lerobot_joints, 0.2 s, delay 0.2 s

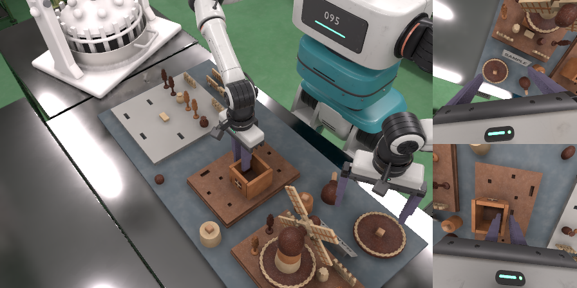R joints 102 4 -114 80 -73 70 72, 468 17 90, 0 0 -100, -3 -100 0, 23. L joints 107 76 -99 117 -83 95 -109, 380 360 181, 0 1 -100, 50 -86 -1, 128. Torso joints 361. Base. Camera 910 545 997, -36 -53 -77, -78 62 -6
{"right_j1.pos": 102.4, "right_j2.pos": 4.0, "right_j3.pos": -113.9, "right_j4.pos": 80.0, "right_j5.pos": -72.6, "right_j6.pos": 70.0, "right_j7.pos": 71.9, "right_grip.pos": 18, "left_j1.pos": 107.2, "left_j2.pos": 76.1, "left_j3.pos": -99.0, "left_j4.pos": 116.6, "left_j5.pos": -83.0, "left_j6.pos": 95.4, "left_j7.pos": -109.4, "left_grip.pos": 100, "t1.pos": 361.3, "forward.pos": 0.0, "left.pos": 0.0, "turn_left.pos": 0.0}

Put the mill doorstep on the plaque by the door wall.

{"right_j1.pos": 103.7, "right_j2.pos": 4.6, "right_j3.pos": -113.0, "right_j4.pos": 80.3, "right_j5.pos": -71.7, "right_j6.pos": 71.3, "right_j7.pos": 71.7, "right_grip.pos": 46, "left_j1.pos": 107.2, "left_j2.pos": 76.1, "left_j3.pos": -99.0, "left_j4.pos": 116.6, "left_j5.pos": -83.0, "left_j6.pos": 95.4, "left_j7.pos": -109.4, "left_grip.pos": 100, "t1.pos": 361.4, "forward.pos": -0.1, "left.pos": 0.0, "turn_left.pos": 0.0}
